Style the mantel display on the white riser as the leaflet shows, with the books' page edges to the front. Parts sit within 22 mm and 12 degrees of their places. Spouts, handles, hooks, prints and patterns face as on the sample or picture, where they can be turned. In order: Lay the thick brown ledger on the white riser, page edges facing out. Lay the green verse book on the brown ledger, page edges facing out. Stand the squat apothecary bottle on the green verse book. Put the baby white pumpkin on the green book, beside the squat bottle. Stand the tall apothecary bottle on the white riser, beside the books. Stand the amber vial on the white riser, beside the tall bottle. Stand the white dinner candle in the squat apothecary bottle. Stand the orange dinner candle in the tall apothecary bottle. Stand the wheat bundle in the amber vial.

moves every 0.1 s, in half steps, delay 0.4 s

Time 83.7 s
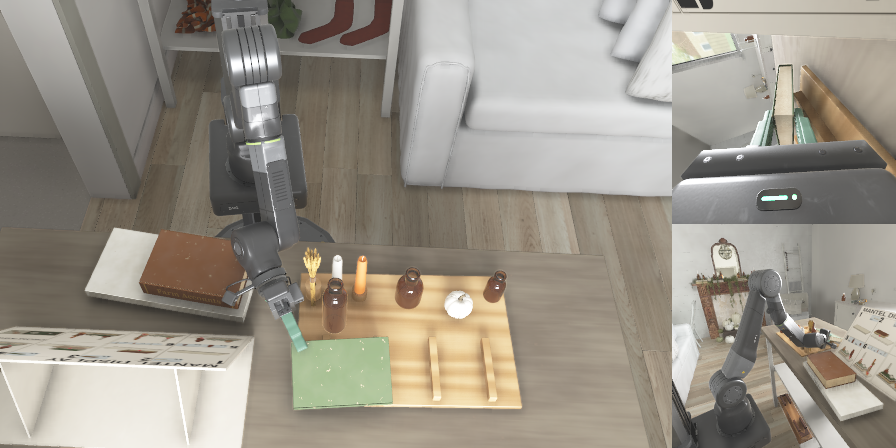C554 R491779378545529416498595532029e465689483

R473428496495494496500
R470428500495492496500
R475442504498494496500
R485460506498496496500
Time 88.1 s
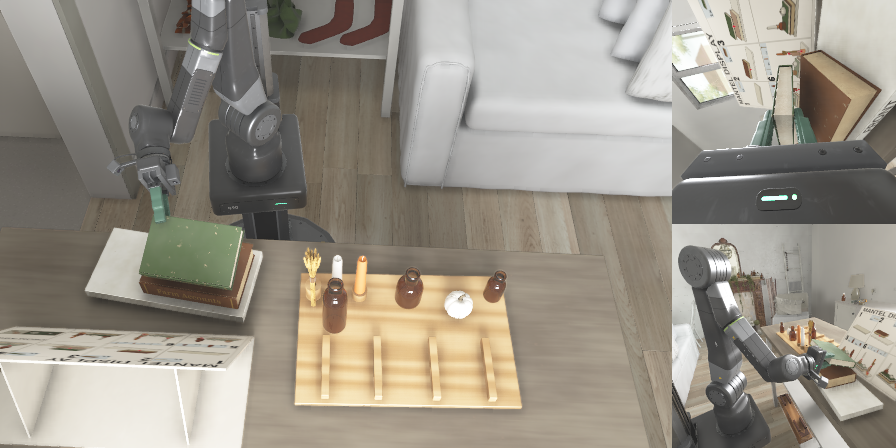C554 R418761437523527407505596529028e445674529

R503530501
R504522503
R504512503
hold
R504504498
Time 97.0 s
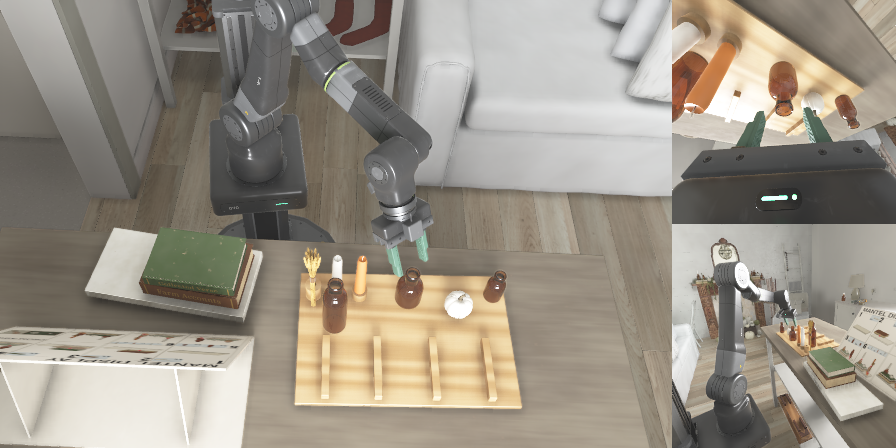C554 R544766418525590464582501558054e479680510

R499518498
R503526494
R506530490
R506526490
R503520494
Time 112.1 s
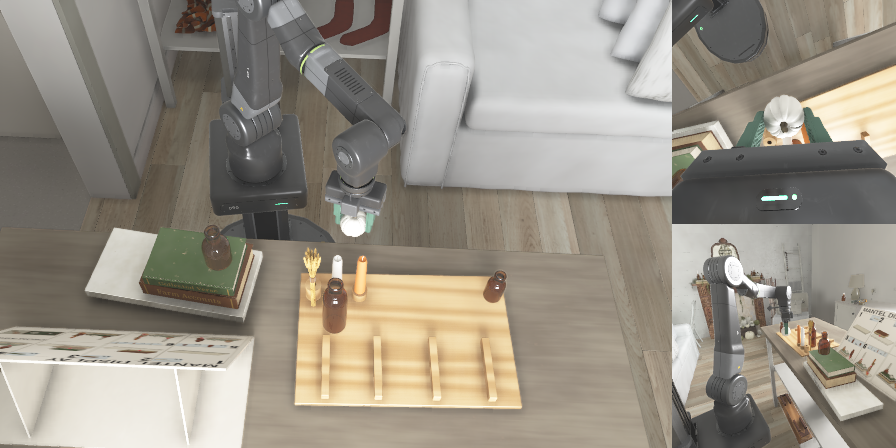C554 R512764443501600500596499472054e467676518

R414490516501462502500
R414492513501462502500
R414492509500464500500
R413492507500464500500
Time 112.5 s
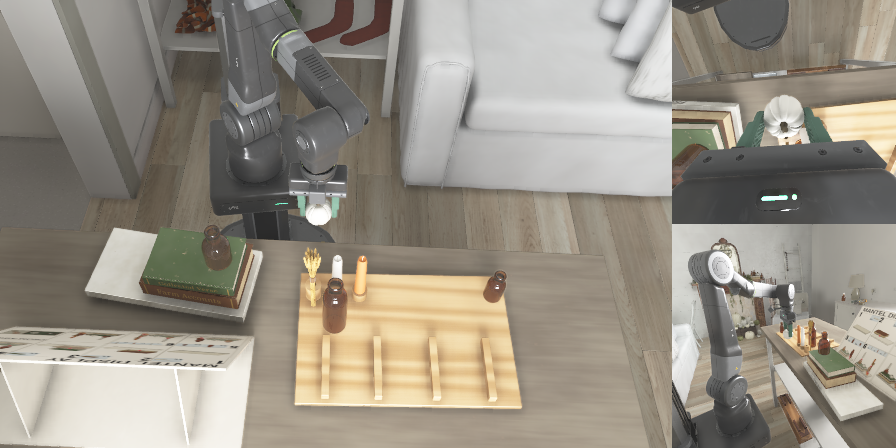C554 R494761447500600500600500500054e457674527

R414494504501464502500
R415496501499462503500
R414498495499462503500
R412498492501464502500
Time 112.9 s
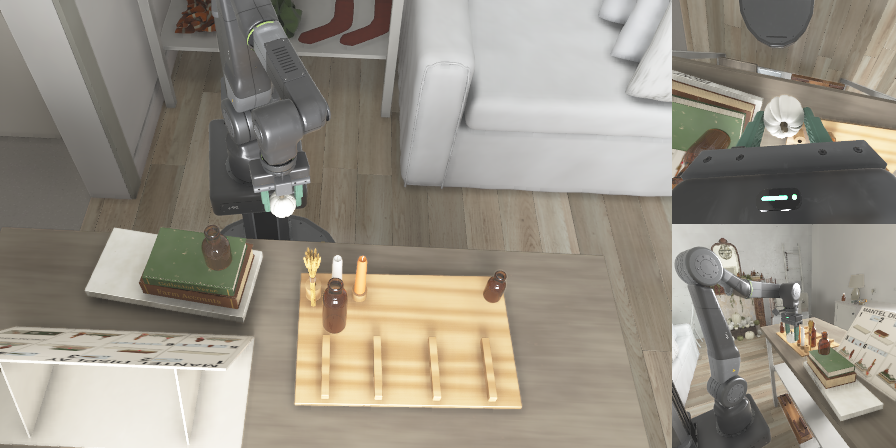C554 R475759450501600500596499528054e452673535

R414498486500464500500
R416500481498462501500
R417504476499462503500
R422506466501464502500
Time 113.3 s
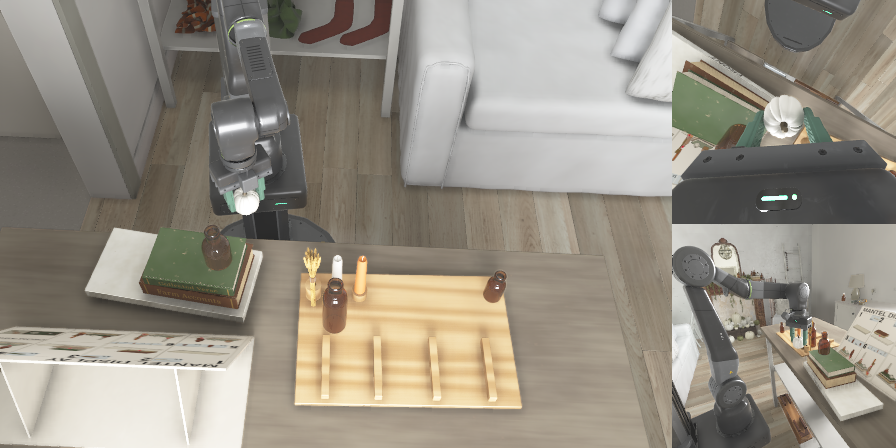C554 R457758450500600500584500554054e450673538

R428508457501464502500
R435512448498462501500
R449514441498464501500
R464514440500470500500
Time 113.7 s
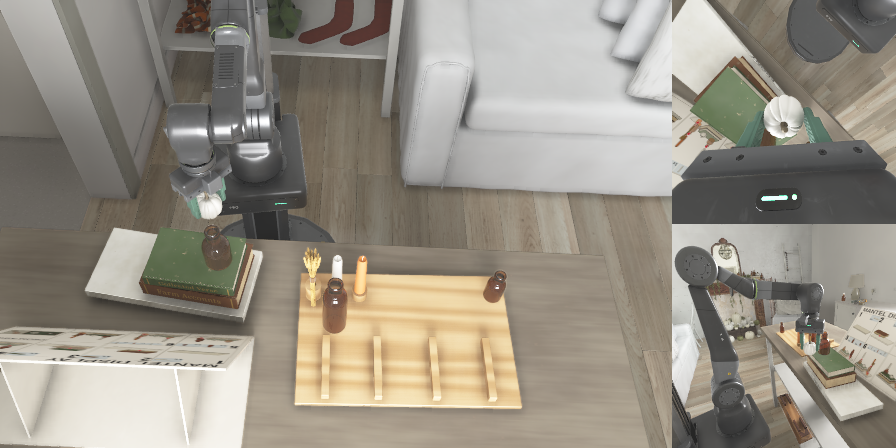C554 R438758446500600500566500575054e451673534

R480518454500478500500
R492520475498486501500
R498512492
hold
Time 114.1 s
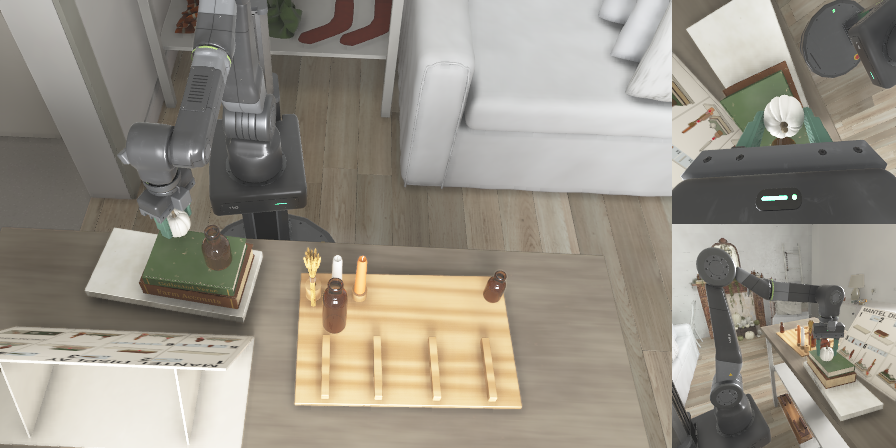C554 R424761435500600500543500590054e449675520

hold
hold
R501500502
R504502503
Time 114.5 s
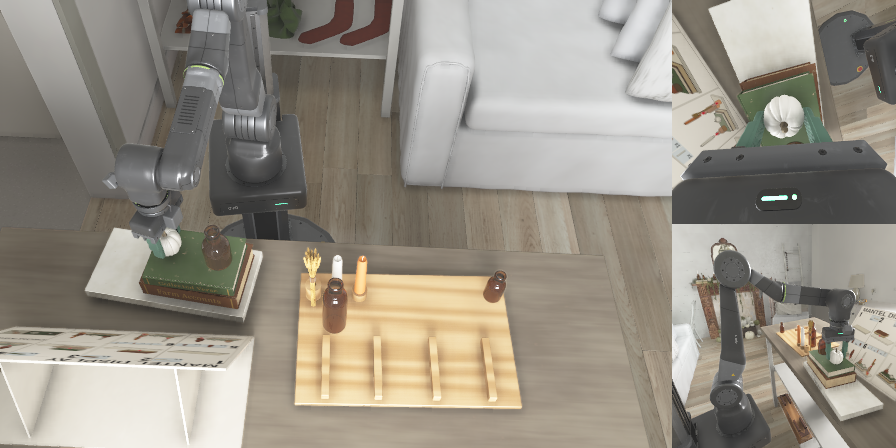C554 R421765428500600500533500595054e448676512

R505502502
hold
hold
hold
R501506502
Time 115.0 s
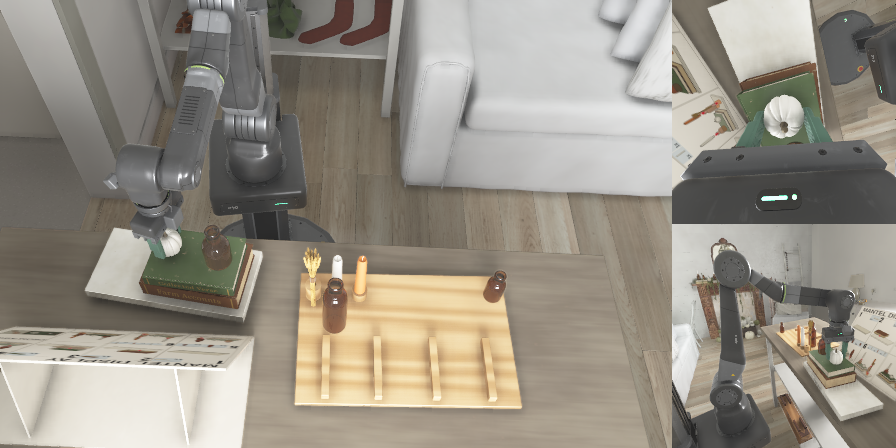C554 R421765428500600500533500594054e448676512

R502514499
R502516499
R502512499
R502510499
hold
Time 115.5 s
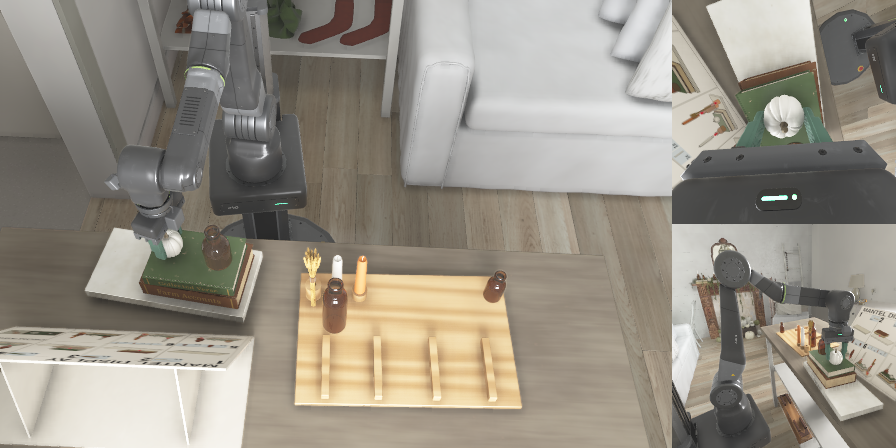C554 R422766428500600500533500594054e448676512

hold
R502504499500500500527
R502500499
hold
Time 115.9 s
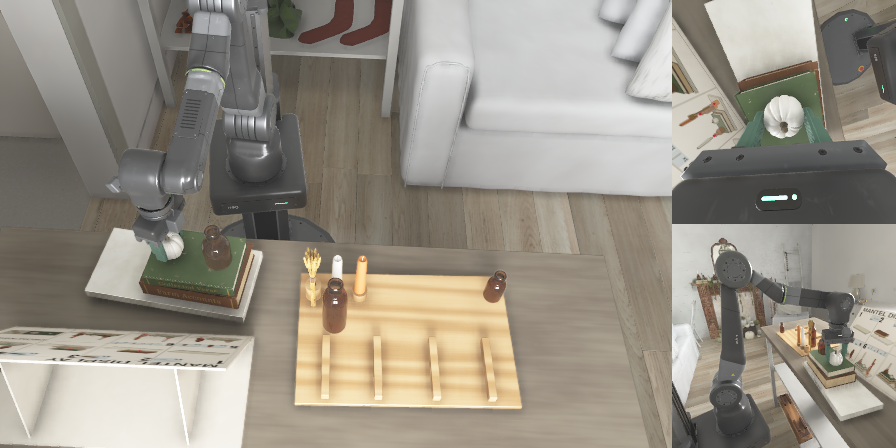C554 R422767428500600500533500594054e448677511

R501500502
hold
R501494502
R501476502
R501454502
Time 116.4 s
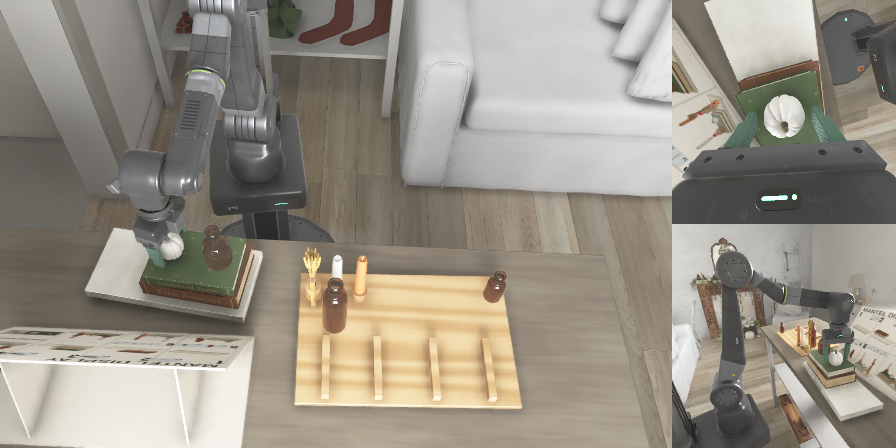C554 R422767428500600500533500594081e448677510

R501426502
R509406500
R537408490500502500500
R568422478
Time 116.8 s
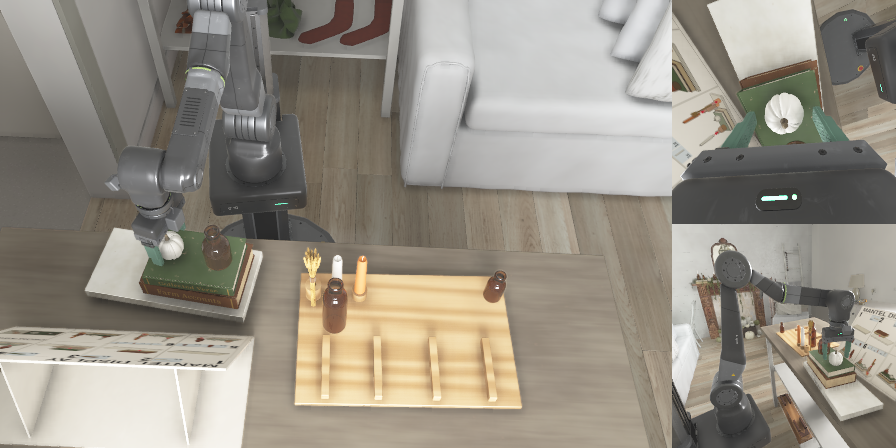C554 R422764428500600500533500594081e448676511

R587436473500502500500
R595448471500504500500
R599458469
R601466468500504500500
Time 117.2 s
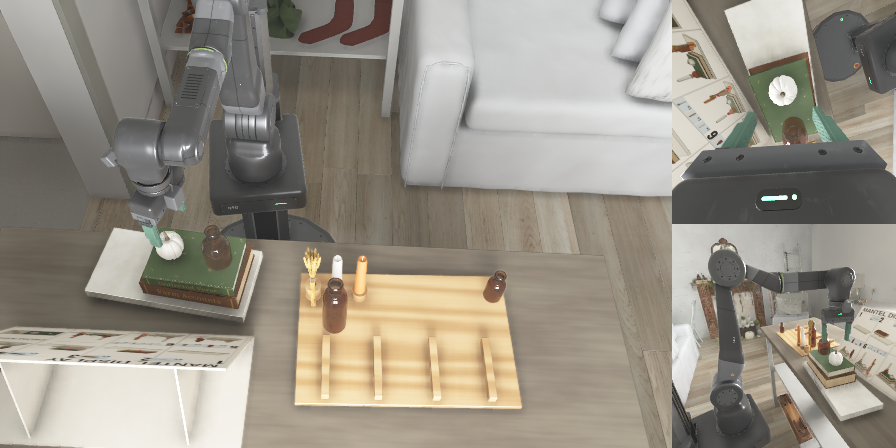C554 R427745426500600500534500594081e449676515

R602474467
R605480468499502498500
R607488467499504498500
R607494467
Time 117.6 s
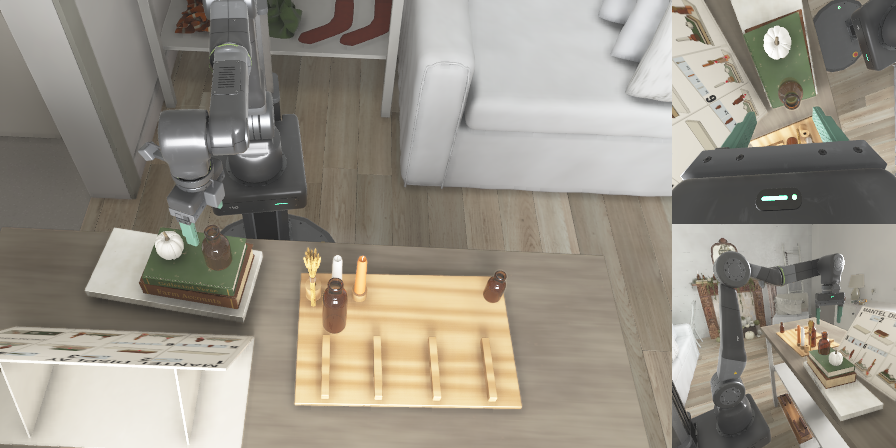C554 R448734419499600500536500593081e453676512

R607504467501502497500
R604514466499504498500
R601528468500504500500
R595540471
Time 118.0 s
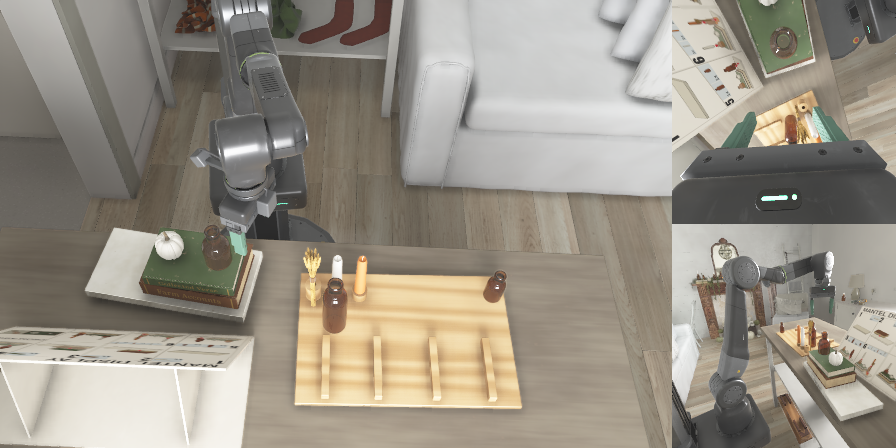C554 R471731412499600500538500592081e460679505

R578556477499502498500
R559566483499504498500
R532558492
R512542498
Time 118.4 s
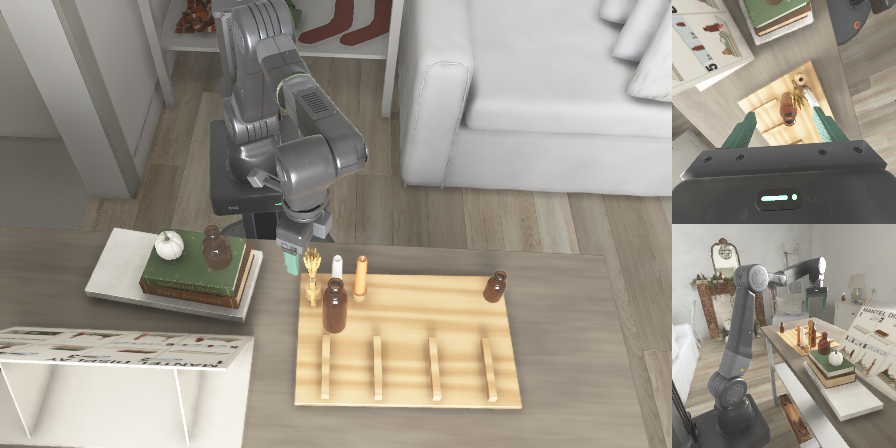C554 R494735404499600501540500592081e470684494

R501520502
hold
hold
hold
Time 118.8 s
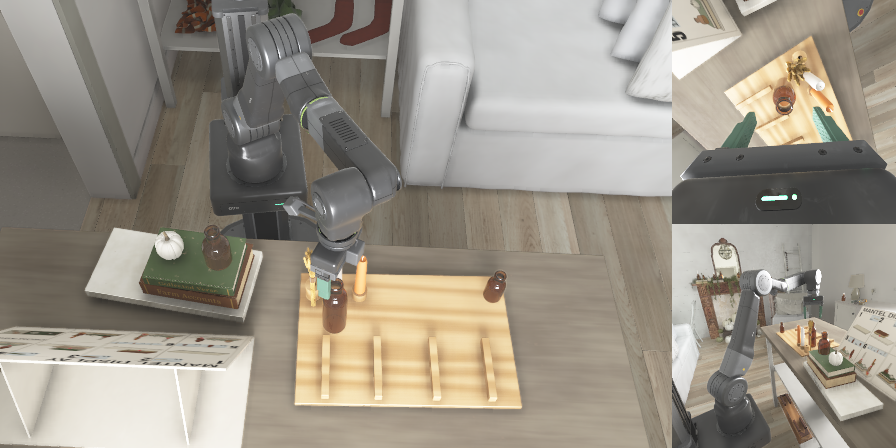C554 R506748401499600501542500591081e477688488

hold
R496498502
R495498503
R495498503
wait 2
R499510503500500500474
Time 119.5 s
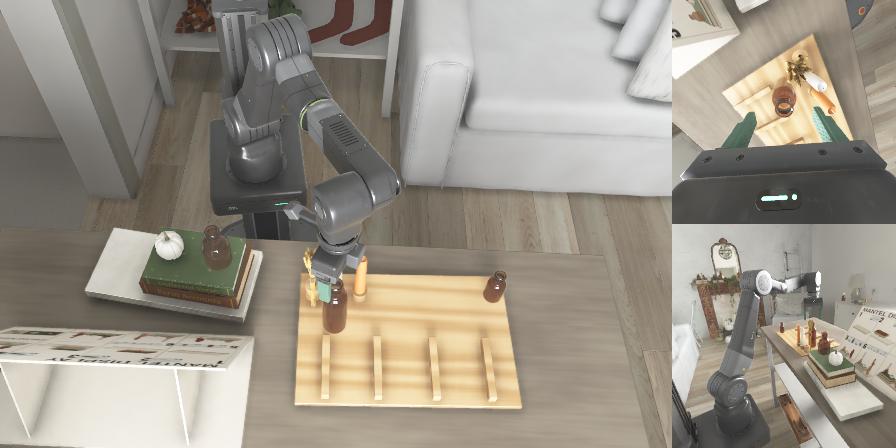C554 R506750400500600500542500591081e477688488

R499524503
R499530503
R499530503499500498500
R499526503
R499520503
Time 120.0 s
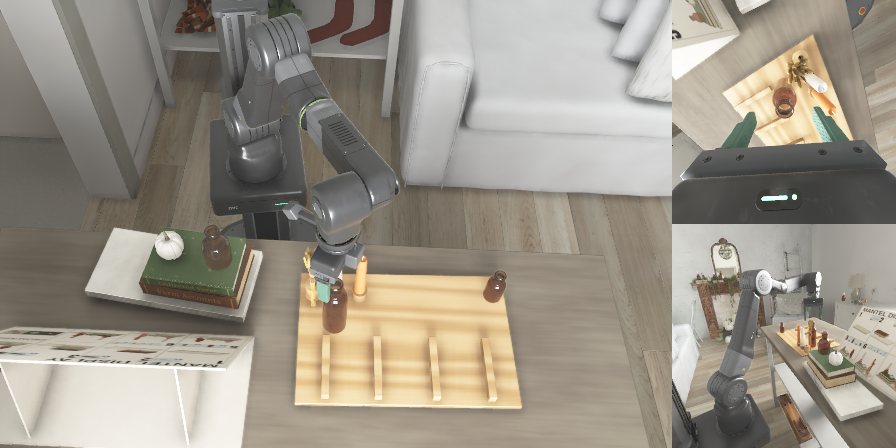C554 R505750400500600500542500591081e477688488

R499510503
hold
hold
R496498502498500501464
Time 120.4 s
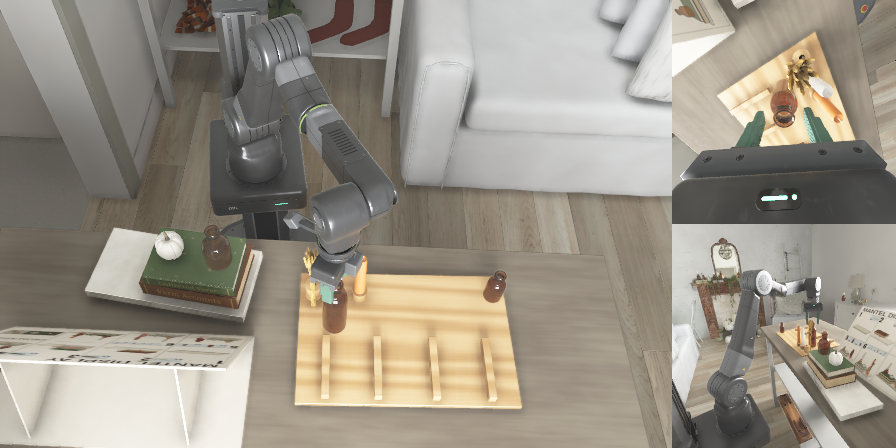C554 R505757401500600500542500591055e477688488

hold
hold
hold
hold
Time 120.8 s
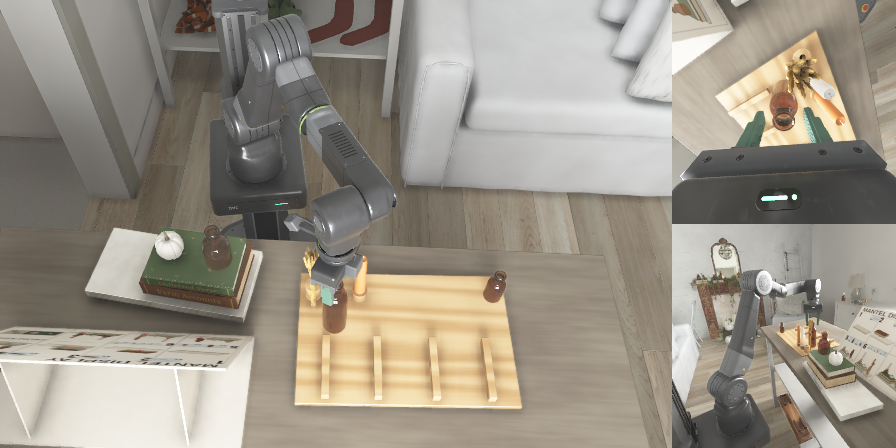C554 R506759401500600500542500591055e477688488

hold
hold
hold
R499480494
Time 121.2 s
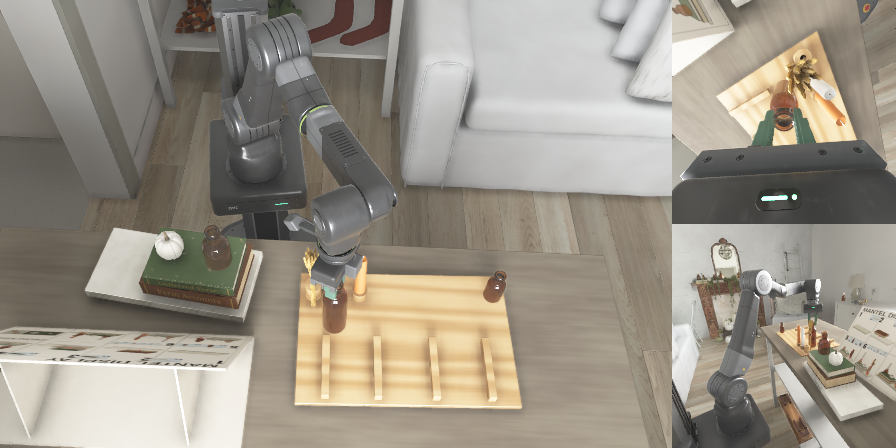C554 R505759401500600500542500591026e477688488

R496460484
R482442469
R464432460
R439432469500494500500
R418440489500488500500
R405448509499488498500
R401458522500488500500
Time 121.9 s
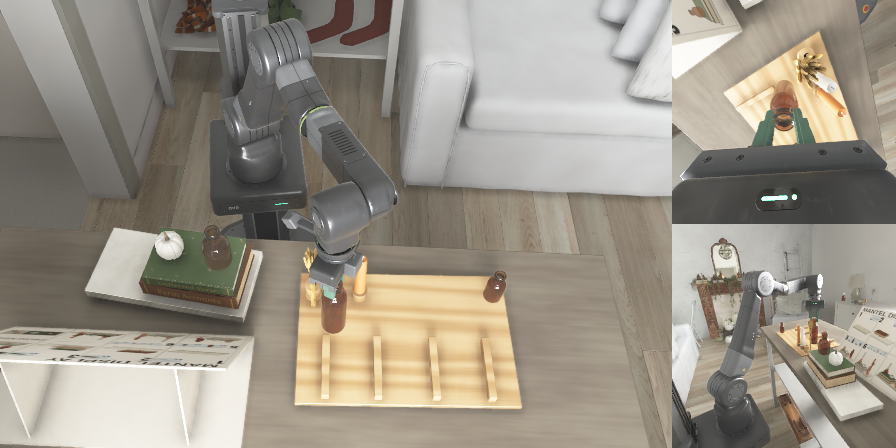C554 R505753398500600500542500591026e477690486

R400466529500488500500
R401470531500492500500
R399472530501496502500
R398474529
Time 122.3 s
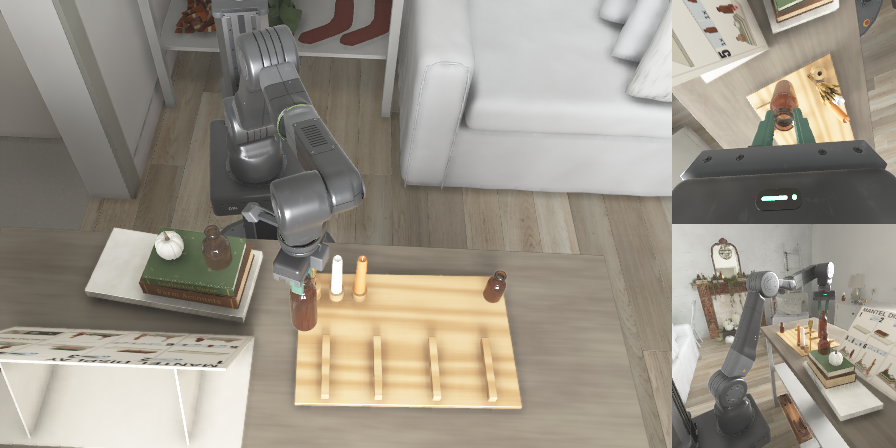C554 R491740392500600500537500593026e471689484

R398478526500502500500
R398478526500506500500
R397480522500508500500
R397484520498510501500
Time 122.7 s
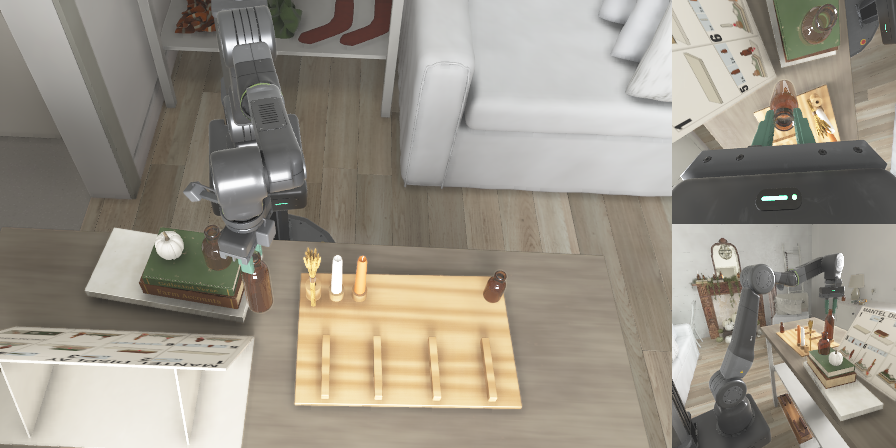C554 R466732399500600500530500595026e461684491

R397488518499512503500
R396490521501512502500
R396498521500512500500
R397506522500512500500
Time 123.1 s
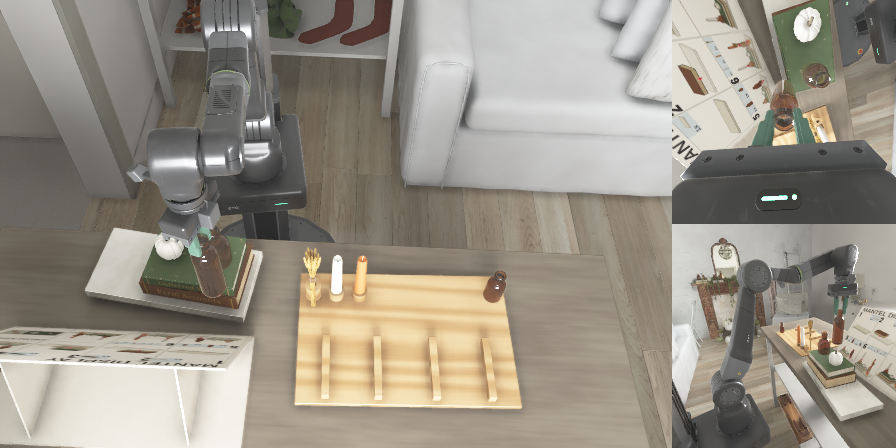C554 R444727404501600500533500594026e454682495

R401518527501512502500
R406530531501510502500
R420546542
R438560550498498501500
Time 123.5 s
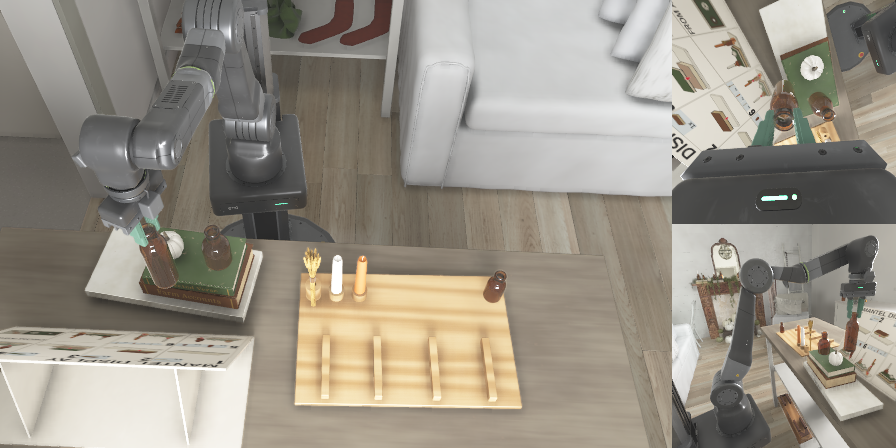C554 R421726407501600500541500591026e446682495

R464568553498494501500
R487568549500492500500
R501556533501492502500
R502538517
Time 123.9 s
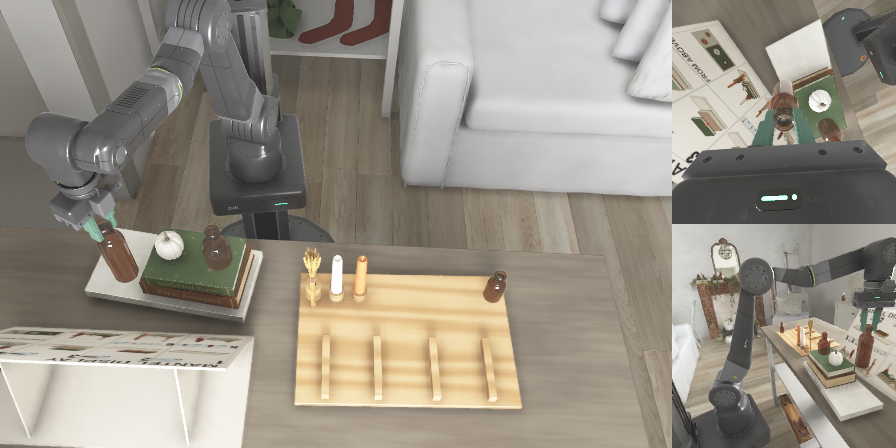C554 R402731412500600500547500588026e440682497

R503518505500498500500
hold
hold
R502498504
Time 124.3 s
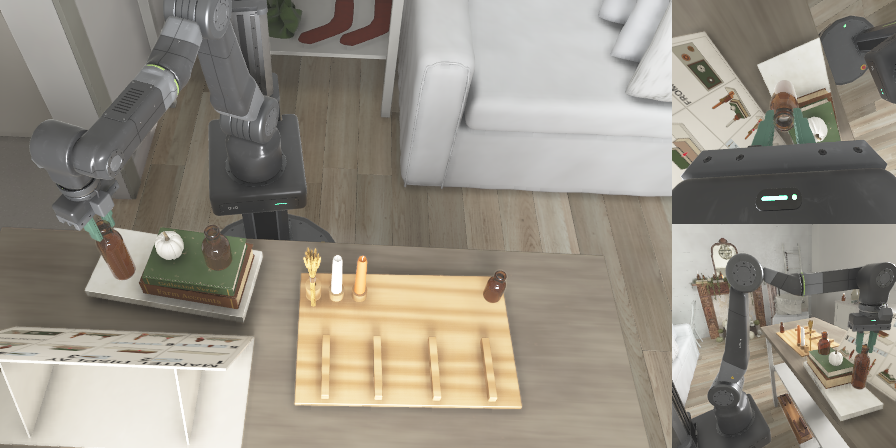C554 R395748423500600500543500590026e440679504

R502500504
R503508501
R506516499
R506518499
R506514499
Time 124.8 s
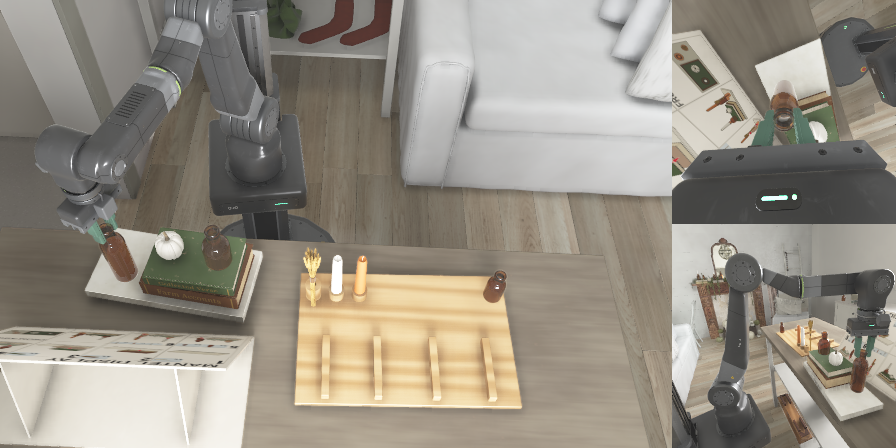C554 R395750424500600500542500591026e440679504

R504508500
R502508499
hold
hold
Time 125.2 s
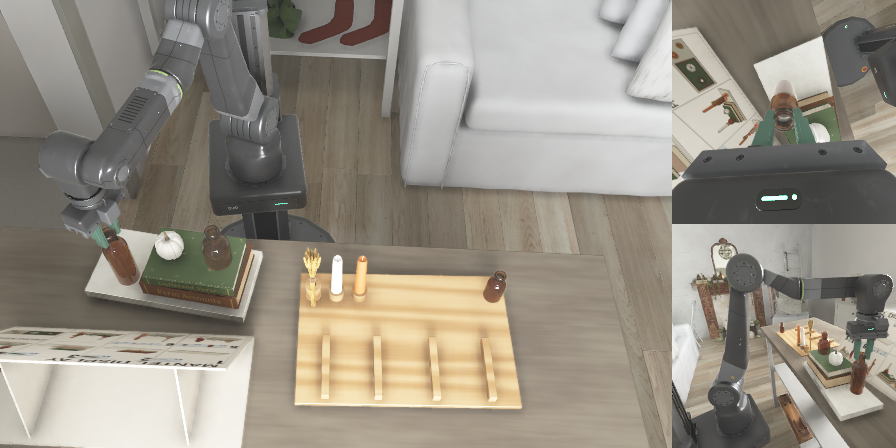C554 R396753423500600500542500591026e440679503

R502504499500500500528
R502500499
hold
hold
R501498502
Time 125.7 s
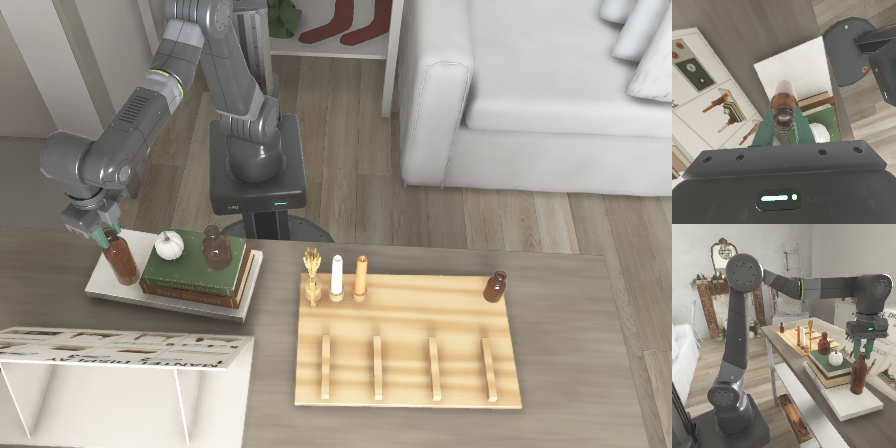C554 R396753423500600500542500591026e440679503

R502494504
R502478504
R505458502
R529444494496502500500
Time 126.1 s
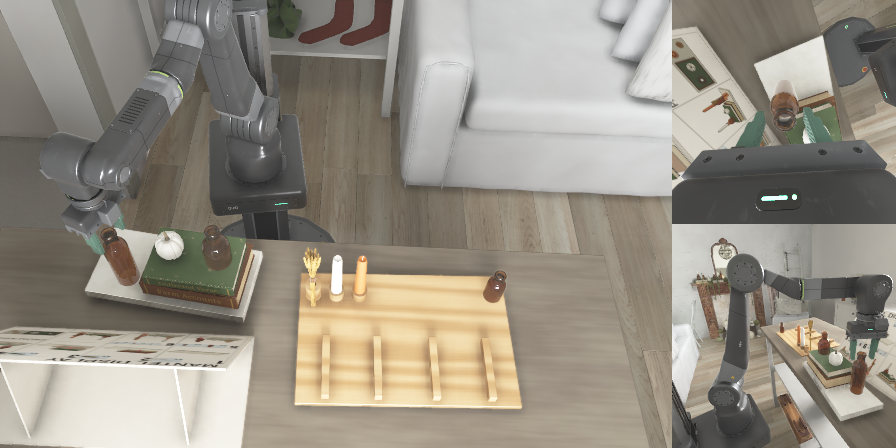C554 R396753423500600500542500591054e440679503

R556440486490504503500
R582450484486504503500
R598464480485504501500
R604474479485502501500
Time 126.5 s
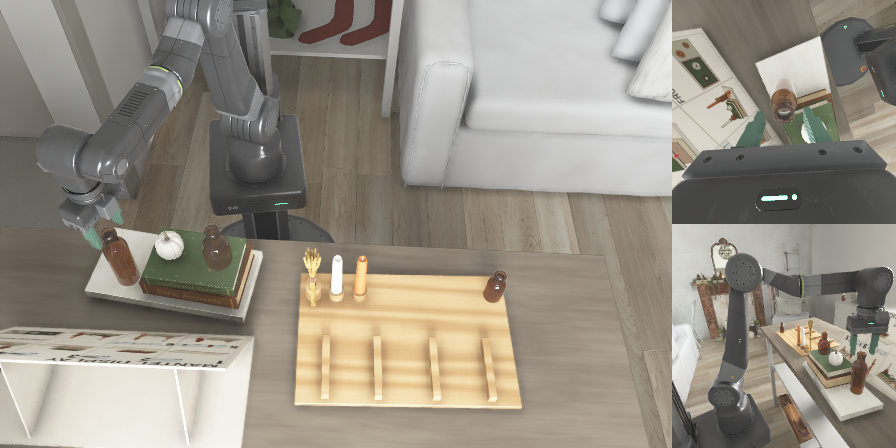C554 R397747422500600499542501591054e440679504

R606478478487502500500
R607480480487500498500
R607484480487498496500
R608488482488498495500
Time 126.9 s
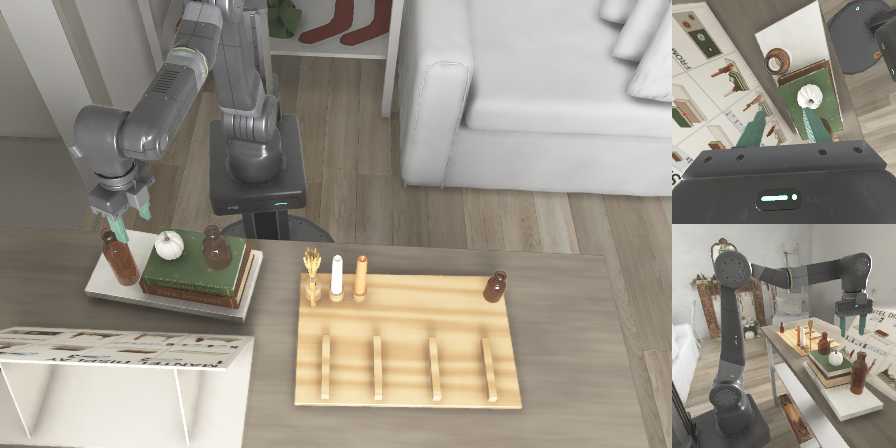C554 R415738418498599489545510589054e446677511

R609490484490498494500
R608492486489498492500
R609492488491498491500
R609496493491498491500
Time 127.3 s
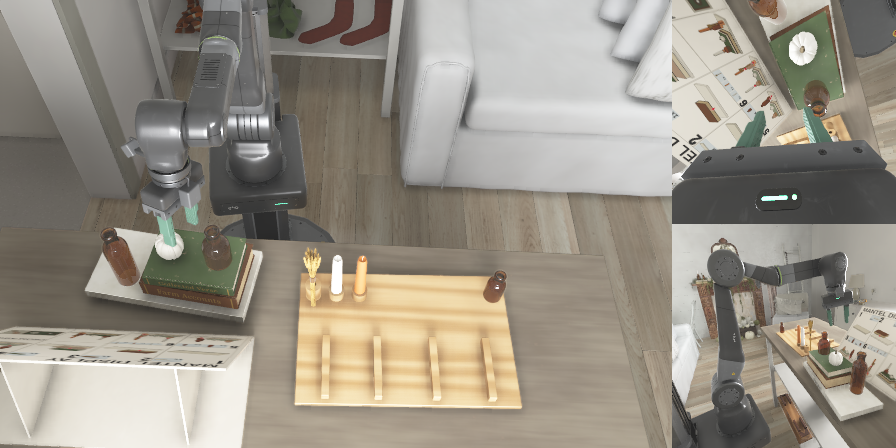C554 R436734414499598481545518588054e451675517

R611500492493498490500
R610500494494498492500
R610502494495498491500
R610506499496498488500
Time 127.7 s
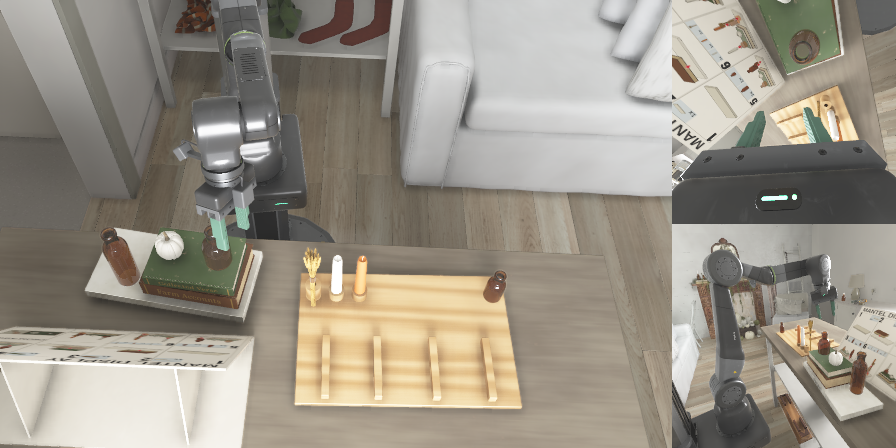C554 R463732411504596473545522587054e455675519

R609508502496498488500
R608508504497500490500
R608510504497500490500
R608516504499500489500
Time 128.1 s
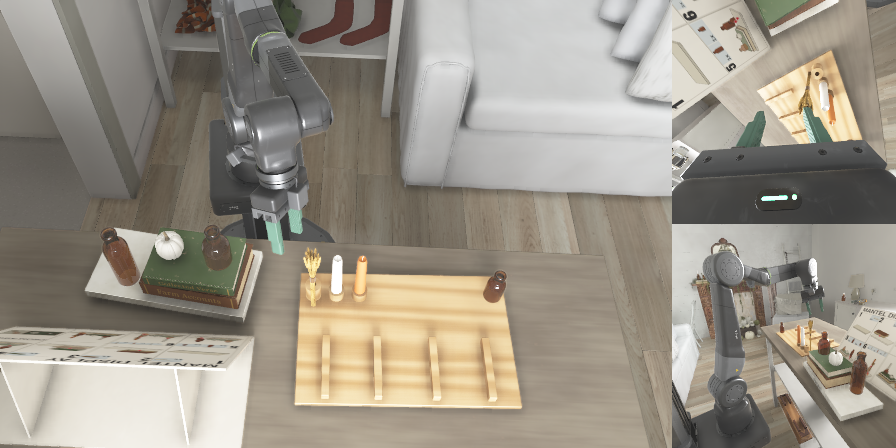C554 R487733409511595469545523586054e459675518

R607518507499500489500
R607520510501502488500
R605522511502502490500
R603526512502502490500
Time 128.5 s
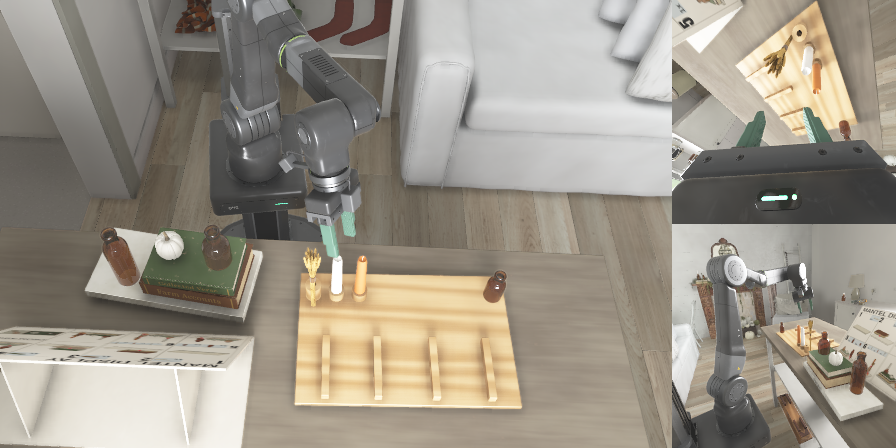C554 R511735410517593467547522586054e464676515

R601530513502504490500
R600532515503506489500
R600536515503506489500
R598542514503506489500
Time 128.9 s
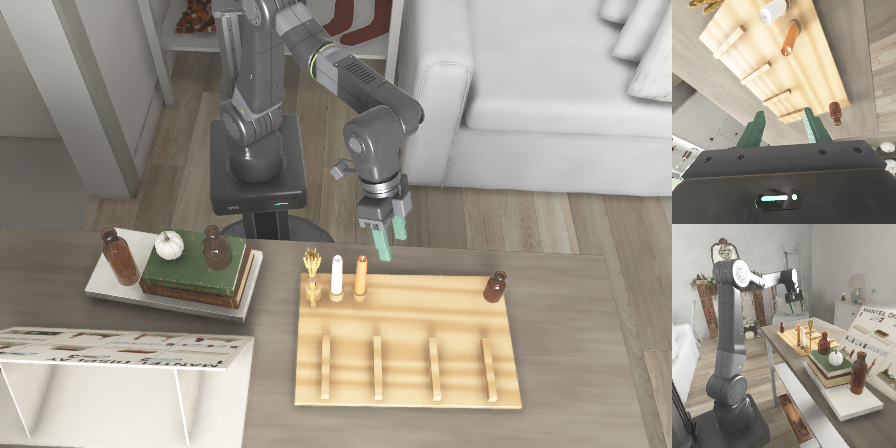C554 R535740412523592468549517585054e473679510

R594544516504506491500
R591548518504508491500
R588554517506510490500
R579556517507510492500
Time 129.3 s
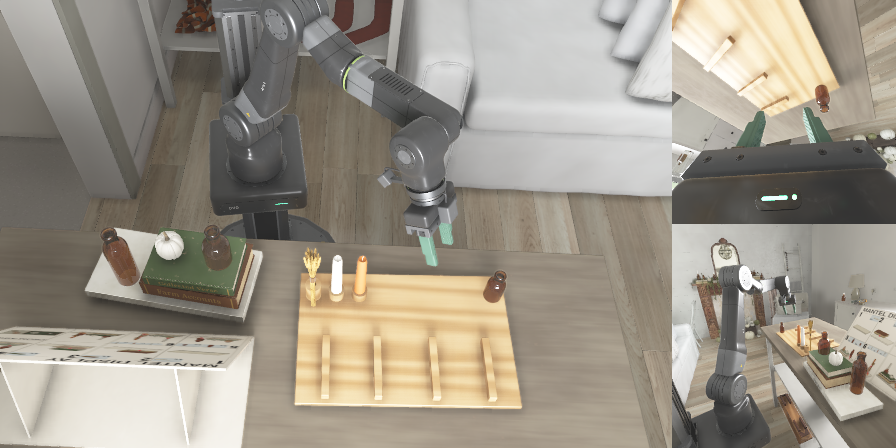C554 R555747414528591469554512584054e483683506

R568554514505508493500
R549542513503508494500
R531526508503506496500
R512510505
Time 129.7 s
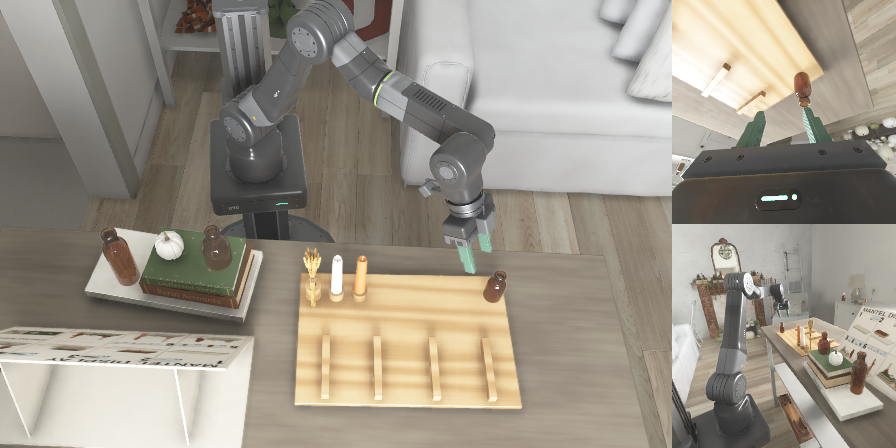C554 R578760418532590471560504580054e496689502

hold
hold
hold
R499498503
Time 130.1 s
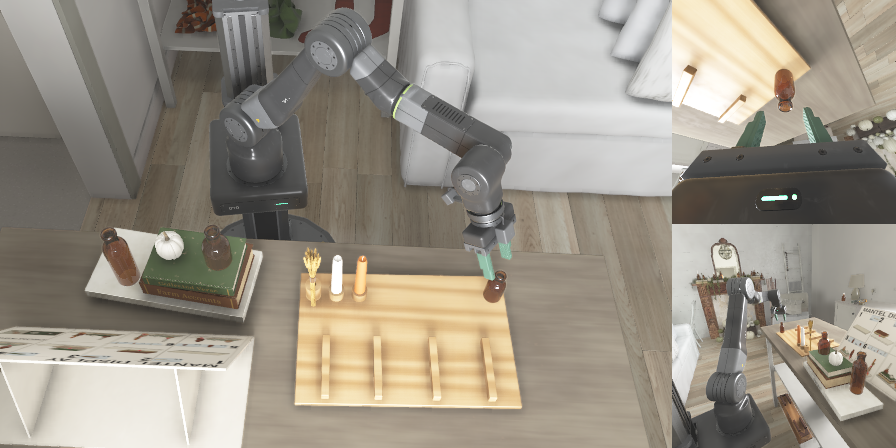C554 R588769420533590472564500577054e504695500

hold
hold
hold
R502510499500500500494
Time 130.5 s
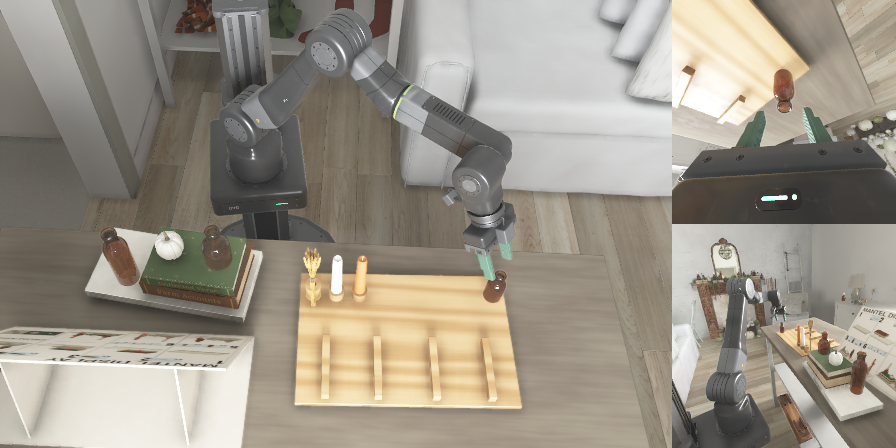C554 R588769420533590472564500577054e504695500

R505522497
R506528495
R504528495501498497500
R503524496
R504518498500500500500
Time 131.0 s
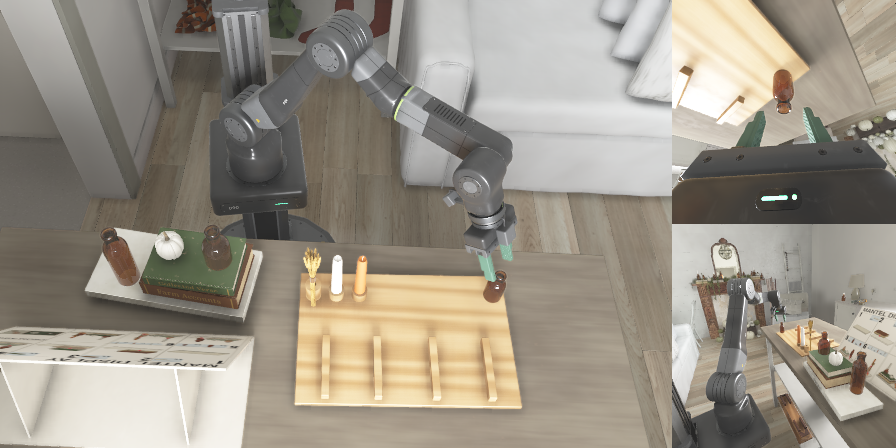C554 R589770420533590472564500577054e505695500

hold
hold
hold
R496498502
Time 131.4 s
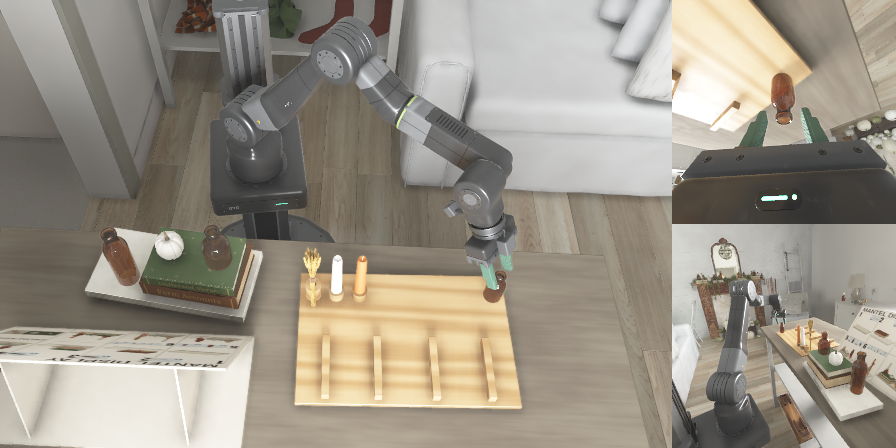C554 R590776418534590473564499577048e507698498

hold
hold
R496498500
hold
